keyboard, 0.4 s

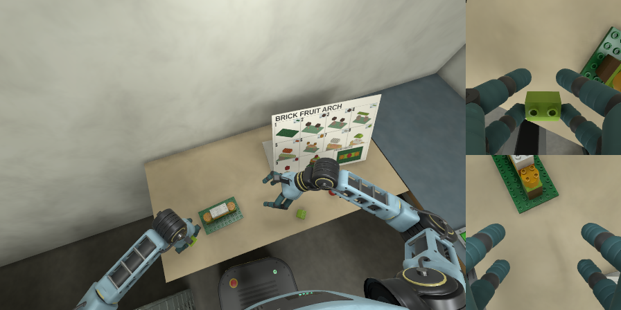R 110 758 230, -57 82 1, 2 0 100, 63, tips 19 -40 131, 19 40 131, -19 40 131, -19 -40 131. L -182 829 98, 0 100 0, 63 1 78, 20, tips 19 18 131, 19 -18 131, -19 -22 132, -19 22 132. Base. Camera 1708, -2 89 45, 100 3 0

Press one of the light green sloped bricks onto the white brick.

L> d28 r17 w20 q17 middle 0 3 -1 ring 0 -3 -1
